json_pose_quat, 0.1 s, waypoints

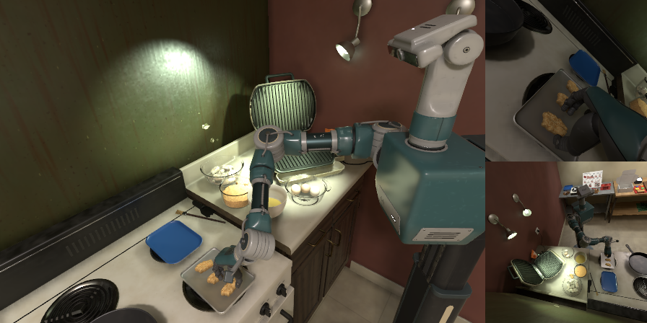R 534 47 11, -1 0 -100, 87 -50 0, 44, tips 15 17 124, 24 76 125, 6 76 125, -10 40 66, -22 39 60. Base. Camera 394 557 714, 11 -87 -49, -99 -9 -7
{"arm": {"position": [0.534, 0.047, 0.011], "rotation": [0.001, -0.866, -0.499, 0.003], "gripper": 0.044, "thumb": [0.015, 0.017, 0.124], "index": [0.024, 0.076, 0.125], "middle": [0.006, 0.076, 0.125], "ring": [-0.010, 0.040, 0.066], "little": [-0.022, 0.039, 0.060]}, "base": [0.000, 0.000, 0.000]}

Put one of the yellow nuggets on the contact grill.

{"arm": {"position": [0.535, 0.051, -0.017], "rotation": [-0.001, -0.869, -0.495, -0.001], "thumb": [0.015, 0.017, 0.125], "index": [0.024, 0.076, 0.126], "ring": [-0.010, 0.040, 0.067], "little": [-0.021, 0.039, 0.059]}}
